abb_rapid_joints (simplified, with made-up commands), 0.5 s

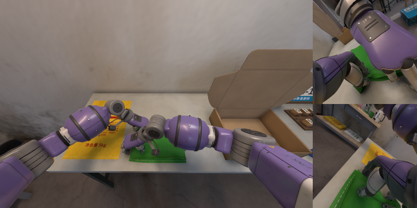R joints 66 20 -83 98 61 -51 -18, 346 105 835, 0 1 -100, 1 100 1, 50, tips 15 14 124, 24 79 125, 6 79 125, -10 40 66. L joints 57 35 -56 87 81 -64 -58, 442 75 835, 0 0 -100, 1 100 0, 3, tips 15 -32 125, 24 -50 125, 7 -50 125, -10 -40 66. Torso joints 491. Base. Head 0 46. Camera 133 -1 1385, 70 0 -72, 0 -100 0
T_ROB_R: MoveAbsJ [66.1,20.2,-82.9,97.5,61.1,-51.0,-17.7], v10, fine, tool0;
T_ROB_R: g_MoveTo 49.7;
T_ROB_R: Set_thumb [15.0,14.3,124.3];
T_ROB_R: Set_index [24.1,78.8,125.3];
T_ROB_R: Set_middle [6.1,79.2,125.1];
T_ROB_R: Set_ring [-10.2,40.3,66.2];
T_ROB_L: MoveAbsJ [57.3,34.6,-56.4,86.5,81.2,-64.5,-57.8], v10, fine, tool0;
T_ROB_L: g_MoveTo 3.4;
T_ROB_L: Set_thumb [15.3,-32.1,124.8];
T_ROB_L: Set_index [23.9,-50.5,125.2];
T_ROB_L: Set_middle [6.8,-50.4,125.3];
T_ROB_L: Set_ring [-10.0,-40.0,66.3];
Set_torso [491.1];
Set_base [0.0,0.0,0.0];
Set_head [0.0,45.9];

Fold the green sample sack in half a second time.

T_ROB_R: MoveAbsJ [65.7,20.3,-82.9,97.2,61.2,-50.3,-18.3], v10, fine, tool0;
T_ROB_R: g_MoveTo 44.7;
T_ROB_R: Set_thumb [15.1,19.3,124.3];
T_ROB_R: Set_index [23.7,78.3,125.5];
T_ROB_R: Set_middle [6.0,79.5,125.1];
T_ROB_R: Set_ring [-10.2,40.0,66.1];
T_ROB_L: MoveAbsJ [59.0,34.1,-56.5,90.9,79.6,-66.3,-51.9], v60, fine, tool0;
T_ROB_L: g_MoveTo 0.0;
T_ROB_L: Set_thumb [17.3,-54.0,117.9];
T_ROB_L: Set_index [21.0,-41.1,122.3];
T_ROB_L: Set_middle [5.2,-40.5,120.5];
T_ROB_L: Set_ring [-10.0,-40.0,63.3];
Set_base [-0.1,0.2,0.0];
